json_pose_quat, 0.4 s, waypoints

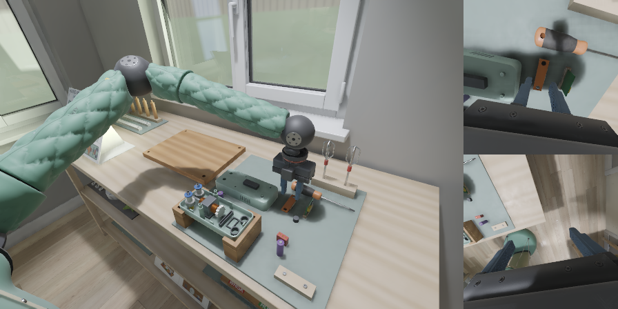R 565 -479 317, 0 0 -100, 0 -100 0, 110. L 748 -95 65, -1 0 -100, 9 -100 0, 35. Base. Camera 263 -336 553, 60 59 -54, 67 -74 -7
{"right": {"position": [0.565, -0.479, 0.317], "rotation": [0.001, -1.000, 0.000, 0.001], "gripper": 0.110}, "left": {"position": [0.748, -0.095, 0.065], "rotation": [0.000, 0.999, 0.044, -0.007], "gripper": 0.035}, "base": [0.000, 0.000, 0.000]}

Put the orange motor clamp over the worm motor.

{"right": {"position": [0.564, -0.478, 0.317]}, "left": {"position": [0.749, -0.095, 0.030], "rotation": [0.001, 0.999, 0.046, 0.000]}, "base": [0.000, 0.000, -0.001]}
